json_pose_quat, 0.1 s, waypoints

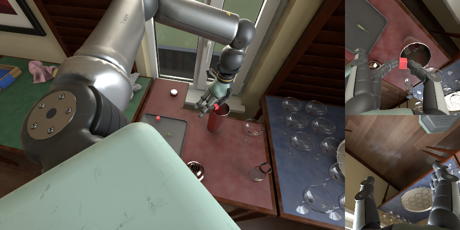R 424 -541 1082, 0 0 -100, 0 100 0, 126, tips 0 -75 145, 23 74 147, 0 74 147, -23 74 147. L 525 297 949, -1 0 -100, 97 -26 -1, 13, tips 0 17 145, 23 -86 142, 0 -13 147, -23 -87 141. Base. Head 52 53. Camera 100 57 1484, 37 47 -80, 79 -62 0
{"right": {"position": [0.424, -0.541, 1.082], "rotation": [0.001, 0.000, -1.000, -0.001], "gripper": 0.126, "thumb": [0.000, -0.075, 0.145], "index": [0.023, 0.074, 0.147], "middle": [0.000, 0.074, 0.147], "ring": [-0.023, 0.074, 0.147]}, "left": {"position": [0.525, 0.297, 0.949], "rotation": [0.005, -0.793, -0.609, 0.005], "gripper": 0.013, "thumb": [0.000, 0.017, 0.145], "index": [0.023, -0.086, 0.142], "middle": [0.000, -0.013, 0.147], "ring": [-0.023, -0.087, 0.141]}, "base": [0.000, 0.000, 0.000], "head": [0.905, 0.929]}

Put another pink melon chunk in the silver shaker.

{"right": {"position": [0.423, -0.540, 1.083], "rotation": [0.000, 0.000, -1.000, -0.001]}, "left": {"position": [0.552, 0.289, 0.940], "rotation": [0.004, -0.790, -0.613, 0.003], "gripper": 0.001, "thumb": [0.000, 0.012, 0.143], "index": [0.023, -0.091, 0.138], "middle": [0.000, -0.005, 0.144], "ring": [-0.023, -0.086, 0.141]}, "base": [0.000, 0.000, -0.001], "head": [0.899, 0.929]}
